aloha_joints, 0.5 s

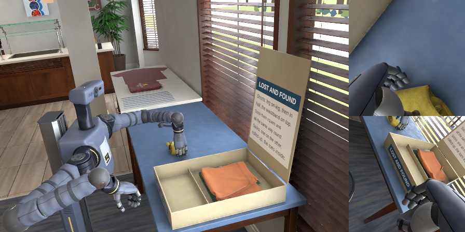R joints 95 118 -71 130 126 -79 -37, 273 -382 178, 0 0 -100, 61 79 0, 26, tips 15 26 124, 21 67 125, 4 68 125, -12 67 122, -28 70 109. L joints 68 54 -63 106 81 -100 -36, 470 293 43, -5 58 -82, -8 81 58, 58, tips 15 -10 124, 21 -83 125, 4 -83 125, -12 -84 122, -27 -86 109. Torso joints 572. Base. Camera 525 -1356 938, -3 93 -38, 100 0 -9
[1.191, 0.935, -1.107, 1.843, 1.408, -1.750, -0.631, 0.60, 0.015, -0.010, 0.124, 0.021, -0.083, 0.125, 0.004, -0.083, 0.125, -0.012, -0.084, 0.122, -0.027, -0.086, 0.109, 1.650, 2.056, -1.241, 2.268, 2.196, -1.377, -0.644, 0.27, 0.015, 0.026, 0.124, 0.021, 0.067, 0.125, 0.004, 0.068, 0.125, -0.012, 0.067, 0.122, -0.028, 0.070, 0.109, 0.572, 0.000, 0.000, 0.000]

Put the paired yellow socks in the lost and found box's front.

[1.172, 0.959, -1.108, 1.842, 1.400, -1.730, -0.655, 0.61, 0.015, -0.010, 0.124, 0.021, -0.083, 0.125, 0.004, -0.083, 0.125, -0.012, -0.084, 0.122, -0.027, -0.086, 0.109, 1.650, 2.056, -1.240, 2.268, 2.196, -1.377, -0.644, 0.27, 0.015, 0.026, 0.124, 0.021, 0.067, 0.125, 0.004, 0.068, 0.125, -0.012, 0.068, 0.122, -0.028, 0.070, 0.109, 0.572, 0.000, 0.000, 0.000]
